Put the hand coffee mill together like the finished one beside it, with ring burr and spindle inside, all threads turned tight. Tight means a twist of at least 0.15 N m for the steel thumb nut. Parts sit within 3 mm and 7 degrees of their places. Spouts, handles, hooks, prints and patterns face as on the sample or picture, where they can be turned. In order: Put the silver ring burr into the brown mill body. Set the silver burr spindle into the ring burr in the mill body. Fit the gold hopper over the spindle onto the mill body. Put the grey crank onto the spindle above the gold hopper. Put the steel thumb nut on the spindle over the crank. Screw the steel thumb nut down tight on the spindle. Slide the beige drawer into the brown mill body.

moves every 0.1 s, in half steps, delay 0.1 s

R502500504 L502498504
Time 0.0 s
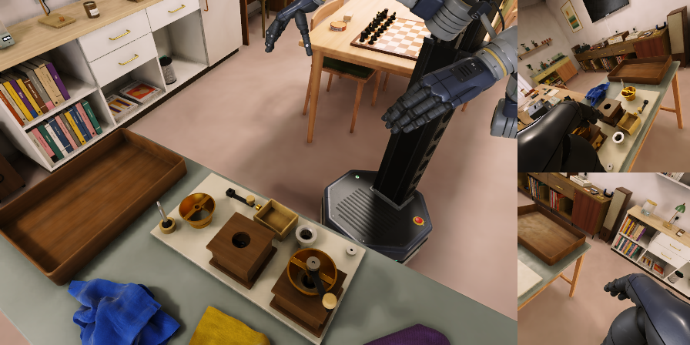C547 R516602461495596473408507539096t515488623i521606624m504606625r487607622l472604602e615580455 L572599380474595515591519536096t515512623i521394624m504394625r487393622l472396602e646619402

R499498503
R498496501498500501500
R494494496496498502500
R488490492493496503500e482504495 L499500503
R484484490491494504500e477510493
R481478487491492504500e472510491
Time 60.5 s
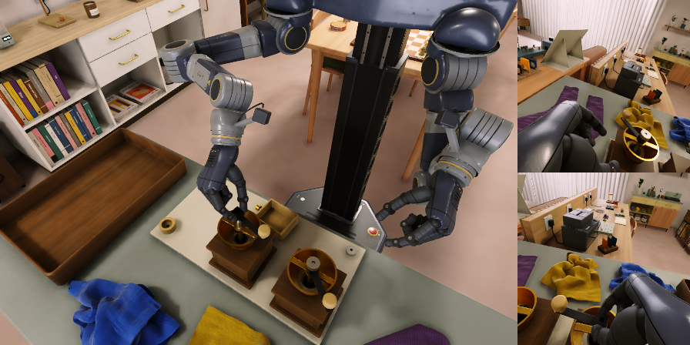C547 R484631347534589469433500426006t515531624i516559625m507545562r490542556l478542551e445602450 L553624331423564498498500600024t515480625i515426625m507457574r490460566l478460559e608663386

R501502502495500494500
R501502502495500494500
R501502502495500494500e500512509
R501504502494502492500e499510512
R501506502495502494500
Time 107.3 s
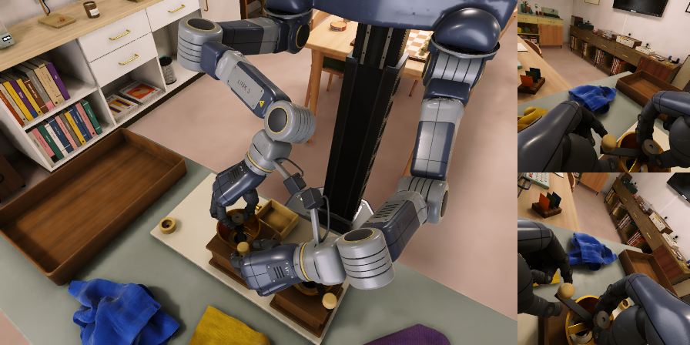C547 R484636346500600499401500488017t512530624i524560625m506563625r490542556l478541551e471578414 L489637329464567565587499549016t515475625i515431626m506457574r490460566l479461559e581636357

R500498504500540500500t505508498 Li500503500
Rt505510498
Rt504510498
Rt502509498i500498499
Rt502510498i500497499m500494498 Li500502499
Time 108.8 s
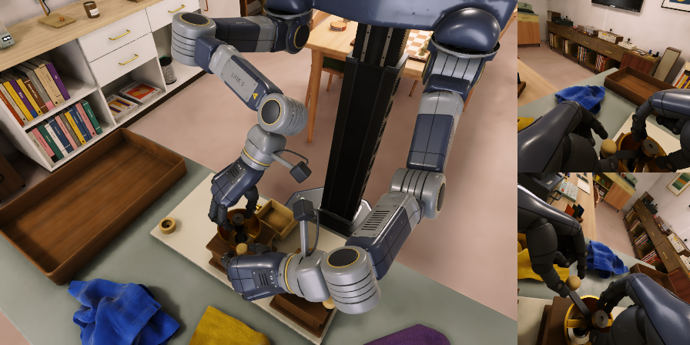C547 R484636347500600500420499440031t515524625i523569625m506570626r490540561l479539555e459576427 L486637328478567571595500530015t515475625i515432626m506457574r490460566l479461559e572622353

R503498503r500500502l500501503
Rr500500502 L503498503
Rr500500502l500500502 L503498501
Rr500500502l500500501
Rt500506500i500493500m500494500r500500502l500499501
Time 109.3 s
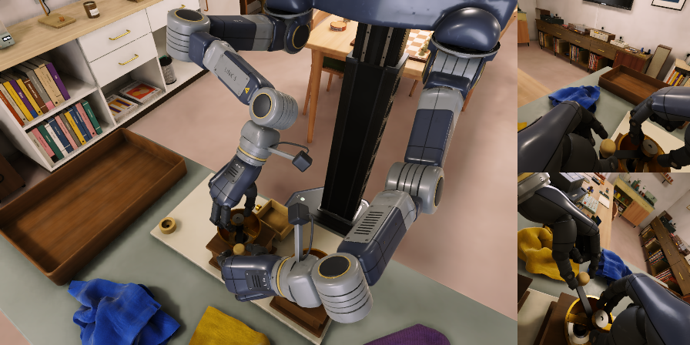C547 R484636347500600500425499434031t515524625i523569625m506570626r490540564l478540558e458576428 L485637328480567572596499528015t515475625i515432626m506457574r490460566l479461559e572621353

R499498503i500490500
Rt500506500i500495500m500494500
Rt500501500
R502500504t501509497i500496498m500496498
Rt502518494i499491497m500492496r500500497l501501498
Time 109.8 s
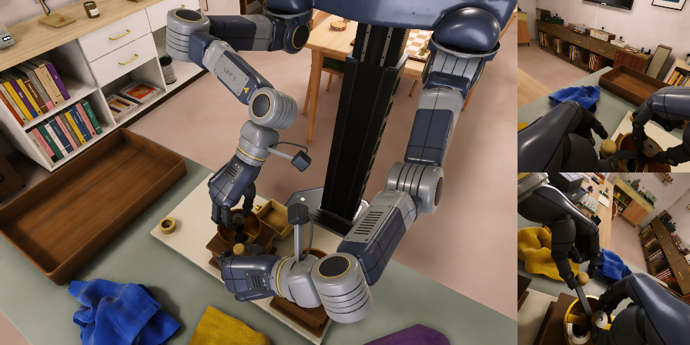C547 R484636347500600500425500434020t515528625i524563626m506563626r490540566l478539559e458576428 L485637328480567572596499528015t515475625i515432626m506457574r490460566l479461559e572621353

Rt502520493i499490497m499492496
Rt501517495m499493497r500500497l501501497
Ri498490497m500492497r500500497
Rl500500498
Rm500493497r500500497l500500498
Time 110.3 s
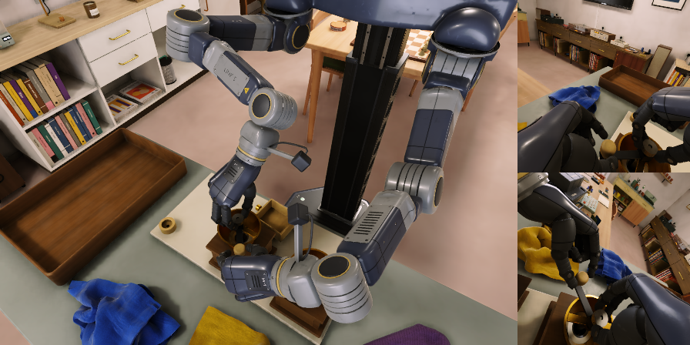C547 R484636347500600500424499434017t515531624i524563625m506562625r491540561l479540556e458576428 L485637328480567572596499528015t515475625i515432626m506457574r490460566l479461559e572621353

L503498503500498500500
Rr500501497l500501498 L508498503500492500500
L513500505500484500500
R501498502500498500500l500501498 L520500506500476500500
Rr499501498l500501498 L523498507500472500500
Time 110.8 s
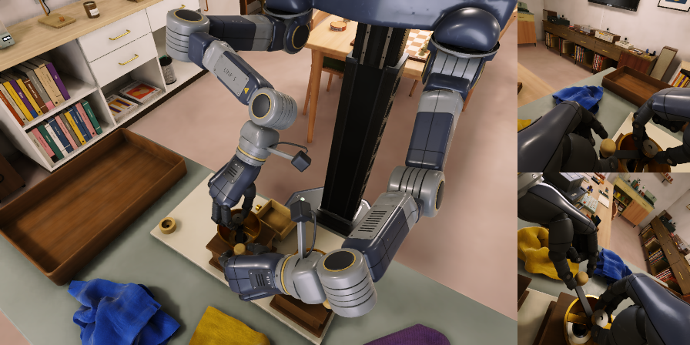C547 R484636347500600500425500434017t515531624i524563625m506562625r491541558l479541553e458576428 L487637328474567570593499536015t515475625i515432626m506457574r490460566l479461559e577629355

L522498510500472500500
L520498510500472500500
Rt504518494i498490497r500502499 L520498510500472500500e535540519
Rt505521493i498489496m500491496 L520500510500472500500
Rt507523492i498488496m500490496 L519500513500474500500i500502499
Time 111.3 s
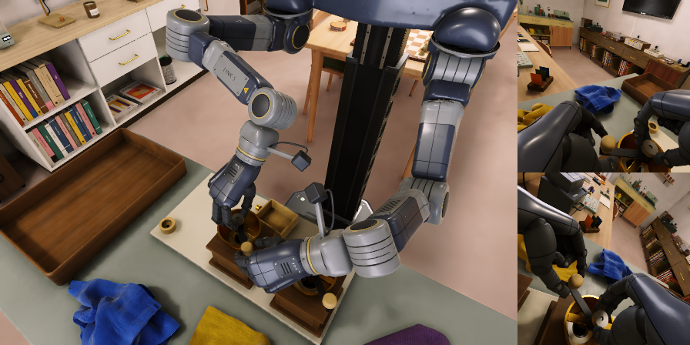C547 R484636347500600500425500434016t512531624i524561625m506562625r490543556l478542551e458576429 L492637330456567560580499560016t515475625i515431626m506457574r490460566l479461559e587642361

Rt507524491m499489495 L517500514500476500500
Rt508524491i497488496 L515498513500478500500
L511498510500484500500i500503499
hold
hold
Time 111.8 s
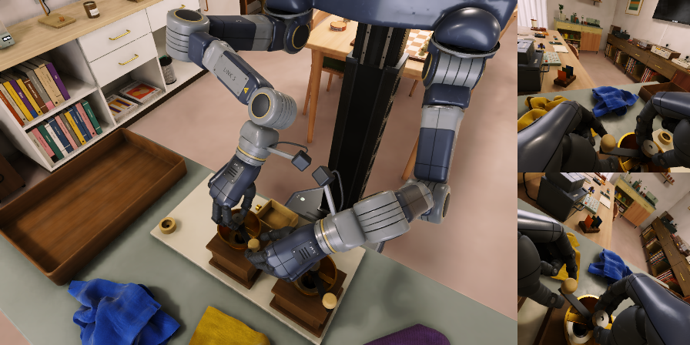C547 R484636347500600500425500433016t512531624i524561625m506562625r490543555l478542551e458576429 L495637332445567550567499574016t515475625i515431625m506457574r490460566l479461559e591649366

Rt510524491i498487495m500489496 Li500504500
hold
Rt509521493i498489496m500491497 L499498503500502500500
Rt509519494i498490497m500493497 L496498500500508500500i500504499
R502498504500500500500t509517495i498491497 L491500495500516500500
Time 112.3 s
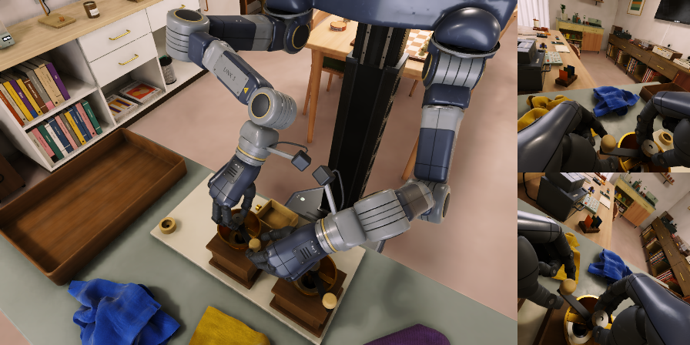C547 R484636347500600500425500434016t513531624i524561625m506562625r490543555l478542551e457576429 L495637331446567551568499573016t515475625i515431626m506457574r490460566l479461559e590648365

R502498504500498500500t508516495m500494497 L486500493500524500500i500504499
R500500504500496500500t507515495m500495498 L483498492500526500500
Rt506515496i497491497 L483498492498526501500
R502498504500498500500t504514496m500496499 L484498494498526501500
R502498504500498500500m500497499 L488498497500522500500
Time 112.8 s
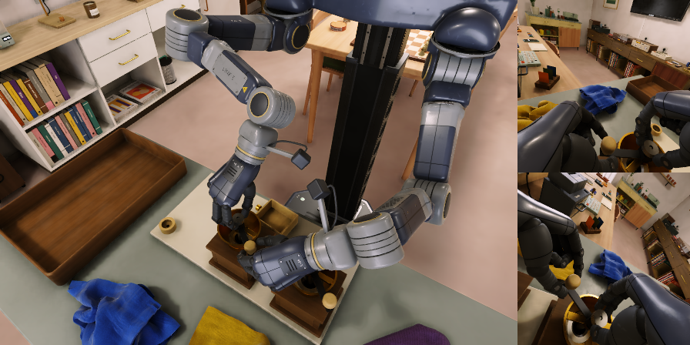C547 R484636347500600500427499432017t517530624i524563625m506561625r490543555l478542551e457576429 L491637329458567562583500556014t515475625i515434625m506457574r490460566l479461559e584639359

Rt502512496i499492497m500498499 L492498497500514500500i500501500
Rt501509498i499493498m500499500 Li500498501
hold
L502498504500500500500
Rt500509498
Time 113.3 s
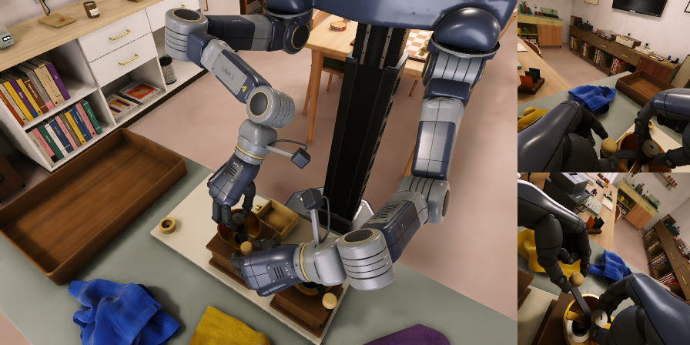C547 R484636348500600500427499431018t518530624i523564626m506561625r490543555l478542551e457576430 L489637329464567565587500549015t515475625i515433626m506457574r490460566l479461559e582635357

L501498502
Rt500512496i499490497m500497498r500500501 L503498501500498500500
R502500499t501517494i498488496m500495497 L506498504500494500500
Rm500495498 L510500507500488500500
R503498501500498500500t501517495i498488496 L515500508500480500500
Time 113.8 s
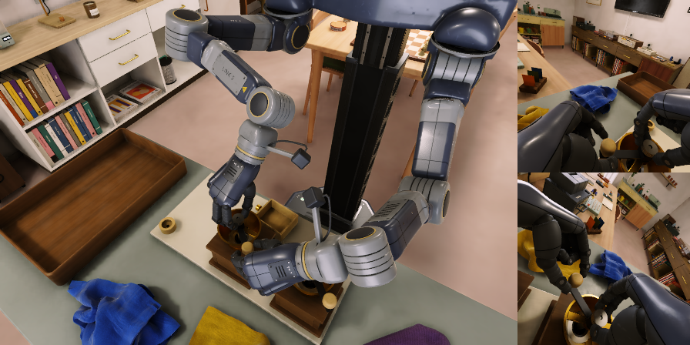C547 R484636347500600500427500431017t517531624i523563625m506561625r490543556l478542551e457576429 L490637329461567564585499552015t515475625i515432626m506457574r490460566l479461559e583638358

R501498502r500500499 L518498509500476500500
L518498509500476500500
L513498509500482500500
L508498507500490500500
Rt503519494i498487496m500493497 Li500501499
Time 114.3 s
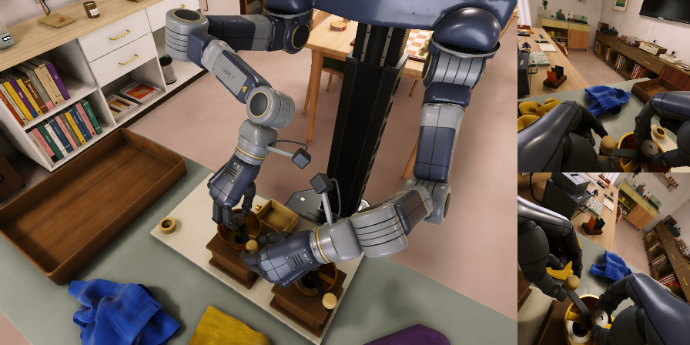C547 R484636347500600500428500431017t515531624i524563625m506562625r490543556l478542551e457576430 L493637330451567556575499567015t515475625i515432626m506457574r490460566l479461559e588645363

Rt504522492i498486495m500492496
Rt504524491i497485495m500491496
Rt504518494i497489496m500494498 L502498504500498500500
Rt504517494m500495498 L504500505500494500500i499501500
Rt504519494i498488496m500493498 L508500507498488501500
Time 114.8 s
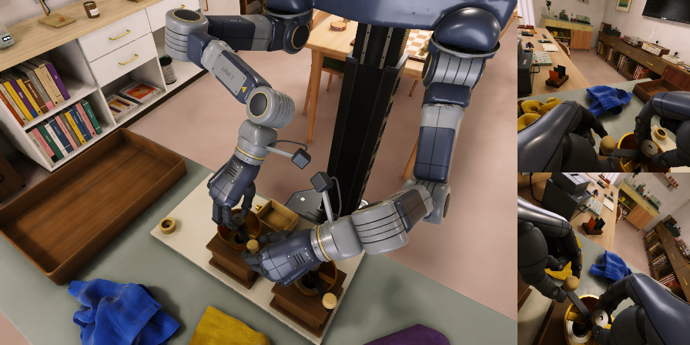C547 R484636347500600500428500431016t514531624i524562625m506562625r490543556l478542551e457576430 L494637331449567555573499569015t515475625i515432625m506457574r490460566l479461559e589646364

Rt505522492i498487495m500492497 L512498512498482501500
Rt505525491i498485495m500491496 L515498513500478500500e519520518
L515498513500476500500
Ri497486495 L513500514500478500500
Rt507525491 L510500513500484500500i500503500
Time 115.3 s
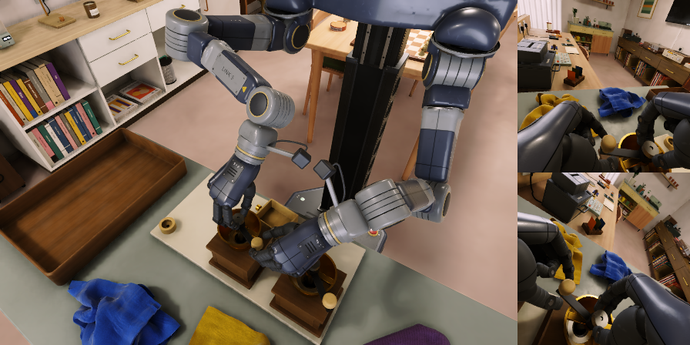C547 R484636347500600500428500431016t512531624i525561625m507562625r490543556l478542551e457576430 L497637333439567543557500582016t515475625i514431625m506457574r490460566l479461559e593652369

L507500510500488500500
Rt510525491
Li501504499
hold
hold
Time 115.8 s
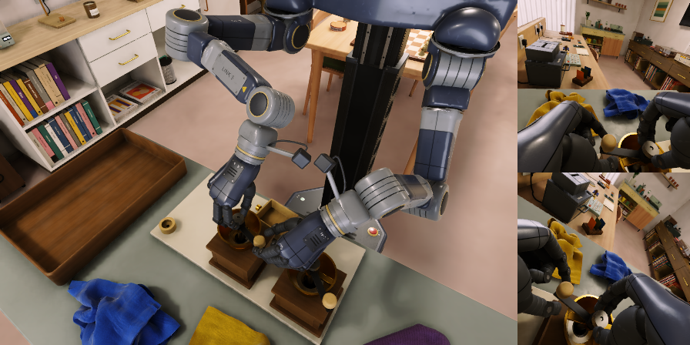C547 R484636347500600500428500430016t512531624i524561625m507562625r490543556l478542551e457576430 L497637333437567539553500585016t515475625i515431626m506457574r490460566l479461559e594653371

R501498502500508500500
R501498502500516500500 Li500504499
R501498502500522500500t511525490
R501498502500526500500e516496482
R499498503500526500500
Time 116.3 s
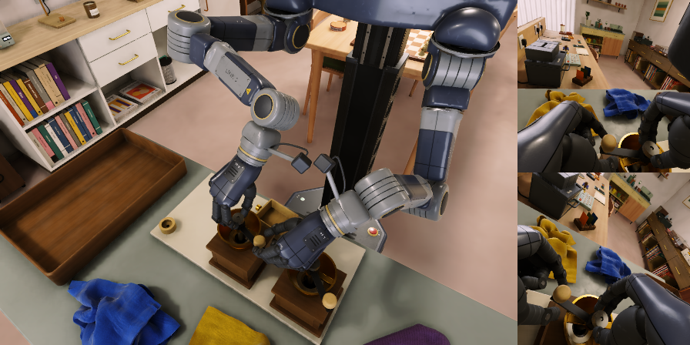C547 R484636347500600500419500442016t512531624i524561625m507562625r490543556l478542551e459576426 L497637333437567539553500585016t515475625i515431625m506457574r490460566l479461559e594653371

R501498502500522500500
R501498502500514500500t512526490 Li501505499
hold
R499498503
Rt514526490i497486495m499490496 Li500506499
hold
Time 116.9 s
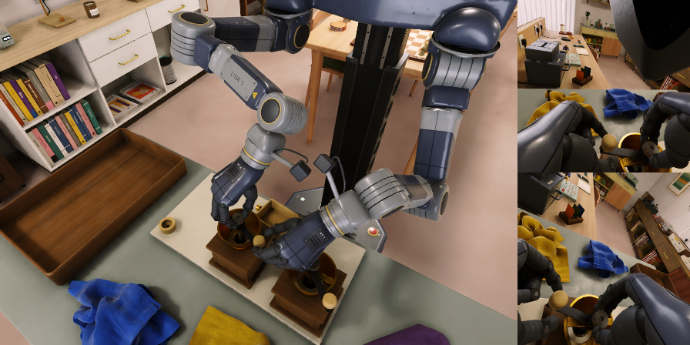C547 R484636347500600500413500450016t512530624i524561625m507562625r490543556l478542551e461576424 L497637333437567539553500585016t515475625i515431625m506457574r490460566l479461559e594653371

R499498503500508500500 L502498504
R499500503500514500500t507525490
R503500503500516500500t492516495i499493498m499489496 Li500499500
R503500503500516500500t490505499i500497499m500496498 Li500497501
Rt492506498i499495498m500495498 Li500496501
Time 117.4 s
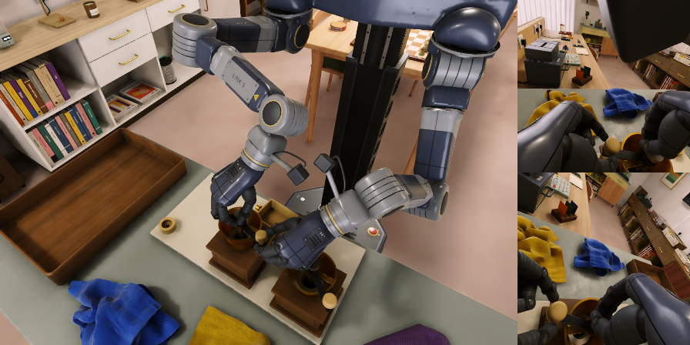C547 R484636347500600499409499459000t525545620i523555624m506556623r490543556l478542551e463576422 L497637334437567540553500585014t515475625i516435625m506457574r490460566l479461559e594653371

R503500505t493506497i499495498
Rt493506498i499494498 Li499499500
Rt493504499i500495499m499496499
Rt492502500i500496499m500497499 Lt500499500
R501502502t492500501i500497500m500497500
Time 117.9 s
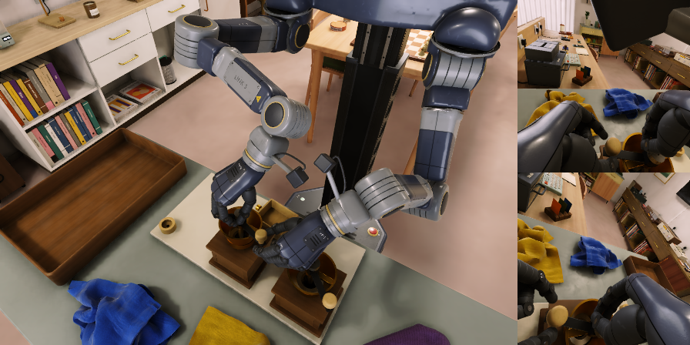C547 R484636347500600499408499461000t524544621i523555624m506556624r490543556l478542551e463576422 L497637334437567540553500585015t515475625i515433625m506457574r490460566l479461559e594653371

R499500498t492498501i500498500m500498500 Lt500498499
R498500496t492497502m500499501r499500500
R497500495t493497501r500500502l500499501 Lt500499500
R497498495t495496501i500499500r500499503l501499502
R497494495t496495501i500503500m500503500r500499504l501499503e506494495
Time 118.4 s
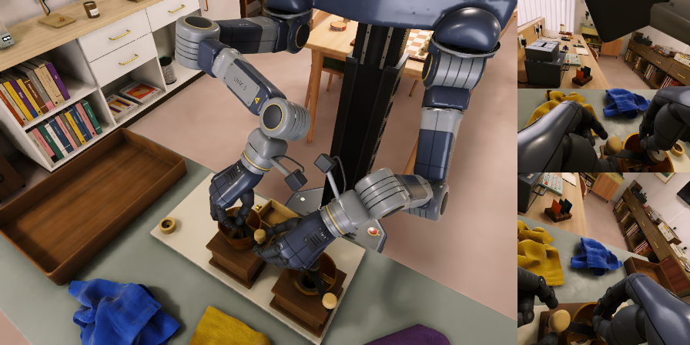C547 R483636345500600500408500461000t518541623i523554625m506555625r490542557l478541552e464577421 L497637334437567540553500585014t515474624i515433625m506457574r490460566l479461559e594653371

R497482495500500500500t496492502i500505501m500505501r500498505l500499505
R498472496t496492502r500499504l500499504
R500472500 Lt500501500
R500476500t497496501r500500502l500500502
R500486500t500501500r500500502
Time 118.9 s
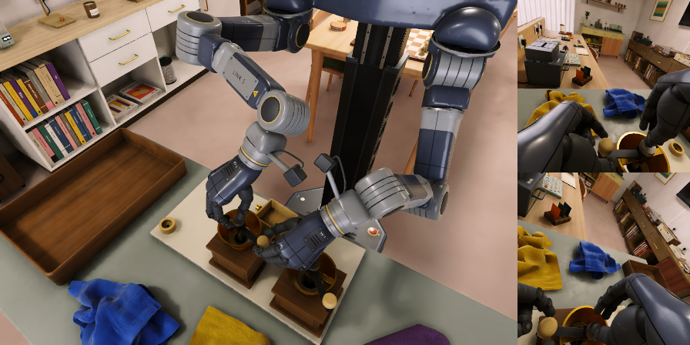C547 R482630343500600500408500461012t514532625i523559626m506559626r490541563l478540557e465574421 L497637334437567540553500585015t515474625i515433625m506457574r490460566l479461559e594653371

Rr500500502l500500502
Rr500500502
Rt501502500
Rt501498500i500504500m500503500r500499501l501499501
R502494504500496500500t501489500i500511500m500511500 L497498499500506500500
R503488505500492500500 L493498494500514500500
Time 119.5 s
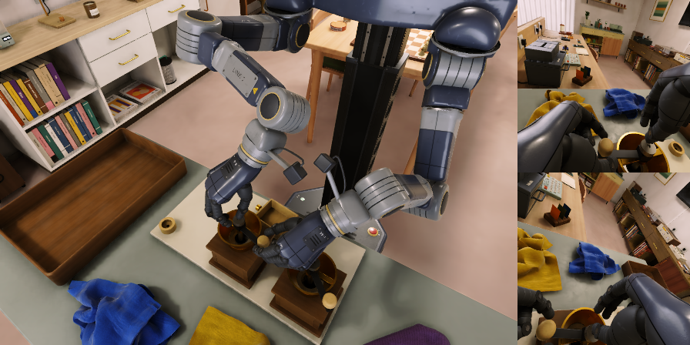C547 R482629343500600500408500460018t515530625i523564626m506563626r490540566l479539560e465573421 L497637333438567541555500584015t515475625i515433625m506457574r490460566l479461559e593653371

R503484505500490500500 L487498491500524500500
R503486505500490500500 L483500488500530500500
R503490505500488500500 L483498486500530500500
R504494505500486500500 L481498487500530500500
R503498507500488500500 L482498489500532500500
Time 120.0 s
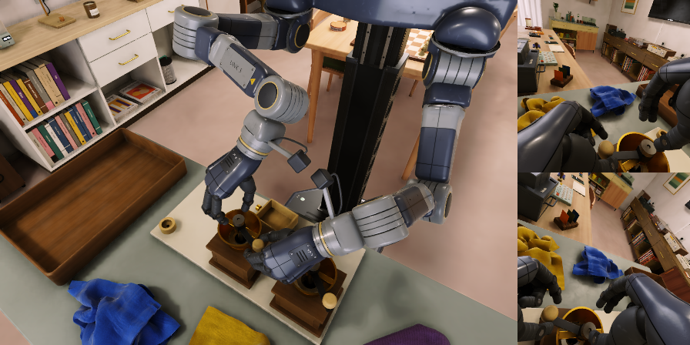C547 R483626344500600500413500451032t515523625i523570626m506570626r490540566l479539560e463572424 L493637330451567556574499567015t515475625i515433625m506457574r490460566l479461559e589644362

R503502507499488498500e492498510 L481498491500532500500
R504508505499486498500 L479498492500532500500
R503510507500486500500 L477498493498532501500
R503512507500488500500 L478498495498530501500
R504510505500488500500 L479500497500530500500
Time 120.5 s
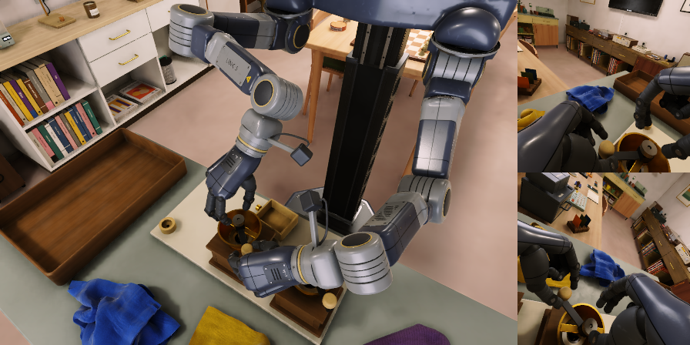C547 R484628345500600500419500441032t515523625i523570626m506570626r490540566l479539560e461572426 L488637328468567567590500543015t515475625i515433625m506457574r490460566l479461559e581634356

R504508505500488500500 L484500499500524500500
R503508507500488500500 L489498501500518500500
R503516505500492500500
R502524504
R503526503500498500500
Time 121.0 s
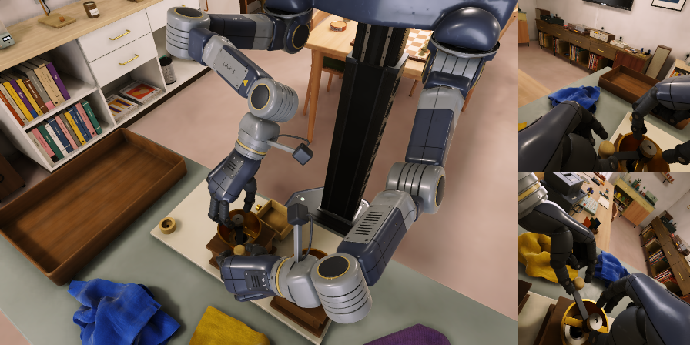C547 R484633346500600500425500434032t515523625i523570626m506570626r490540566l479539560e458575428 L485637328480566572596500528015t515475625i515433625m506457574r490460566l479461559e572620353

R503522501e501506497 L501500502
R501512502
R501502502
hold
hold
R497498503t500506500i500494500m500495500
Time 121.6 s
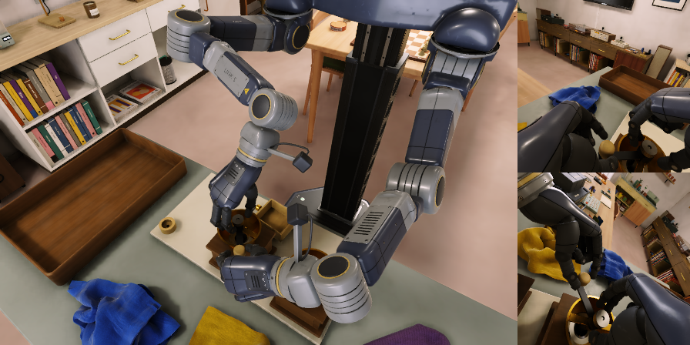C547 R485636346500600500425500433032t515523625i523570626m506570626r490540566l479539560e458576428 L485637328480567572596499528015t515475625i515433625m506457574r490460566l479461559e572621353

R495498504t500507500m500489500
Rt500507500i500493500m500494500
Rt500506500i500494500m500494500
R502500504t500506498i500496499m500497498l500500499
Rt501517494i499492497m500492496r500501498l500500498
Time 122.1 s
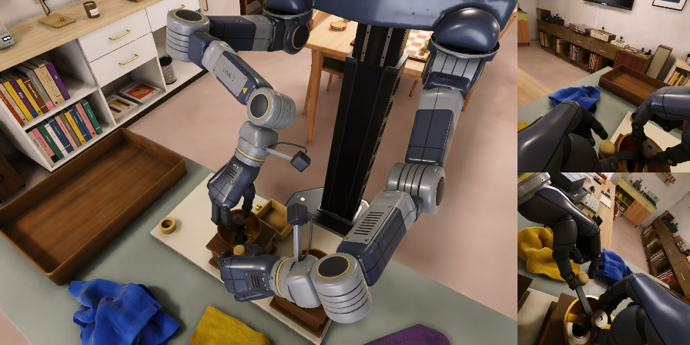C547 R484636346500600500425500433019t515529625i524563626m506562626r490540566l479539560e458576428 L485637328479567572596499528015t515475625i515433625m506457574r490460566l479461559e572621353

Rt502520493i498491496m499491495r500500497l501500497 Lt500499500
Rr500500497
R501498502t501520493i498489496m499490496r500500497l501501497
Rr500500497
Rt502521493i499488496m500490496r500500497l500500498 L503498503
